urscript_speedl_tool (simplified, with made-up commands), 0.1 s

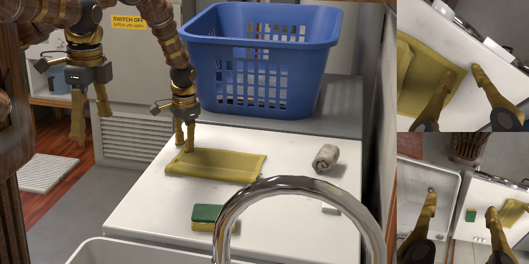R -208 400 924, 0 100 0, 28 0 96, 100. L -45 651 1342, 0 100 0, -52 0 86, 37. Camera 670, 0 42 91, 100 1 0

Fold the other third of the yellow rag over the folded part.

right: speedl(in_tool([0.000, 0.000, 0.000, 0.00, 0.00, 0.00]), a=5)
right: rq_move(0)
left: speedl(in_tool([0.002, -0.021, 0.010, 0.05, -0.09, 0.02]), a=5)
left: rq_move(192)
